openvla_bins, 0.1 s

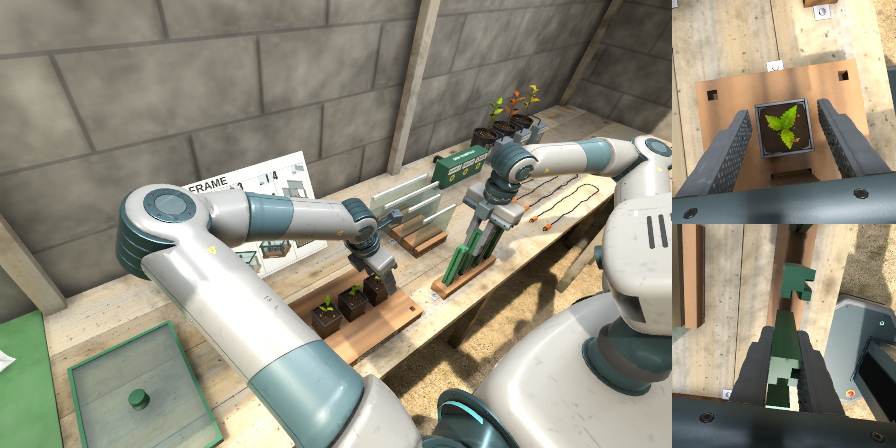R 364 61 907, -7 75 66, 60 57 -57, 22. L 113 139 857, 30 56 77, 59 53 -61, 68. Base. Camera 1612, 7 -74 -67

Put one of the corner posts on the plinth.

117 117 123 128 128 128 0 123 116 114 126 127 129 135 128 128 128
